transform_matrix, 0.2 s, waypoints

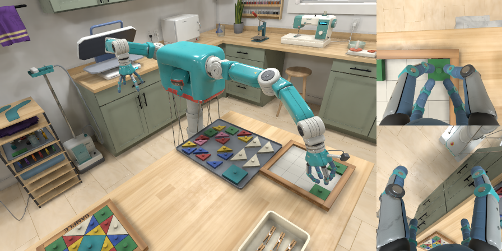R 417 -40 297, 0 0 -100, 0 100 0, 126, tips 0 -73 123, 72 0 123, 0 72 123, -72 0 123. L 211 924 94, 1 41 -91, 72 63 29, 26, tips 0 19 124, 20 0 123, 0 -20 124, -19 0 124. Base. Camera 922 1034 766, -53 -64 -56, -73 68 -10
right matrix: -1.000 0.002 -0.002 0.417 0.002 1.000 0.000 -0.040 0.002 0.000 -1.000 0.297; gripper: 0.126; thumb: 0.000 -0.073 0.123; index: 0.072 0.000 0.123; middle: 0.000 0.072 0.123; ring: -0.072 0.000 0.123
left matrix: -0.691 0.723 0.008 0.211 0.662 0.628 0.408 0.924 0.290 0.287 -0.913 0.094; gripper: 0.026; thumb: 0.000 0.019 0.124; index: 0.020 0.000 0.123; middle: 0.000 -0.020 0.124; ring: -0.019 0.000 0.124
base: 0.000 0.000 0.000

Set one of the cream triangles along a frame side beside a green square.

right matrix: -1.000 0.002 -0.001 0.417 0.002 1.000 0.000 -0.040 0.001 0.000 -1.000 0.297
left matrix: -0.697 0.717 0.005 0.212 0.667 0.646 0.371 0.893 0.263 0.262 -0.928 0.104; gripper: 0.025; ring: -0.020 0.000 0.124
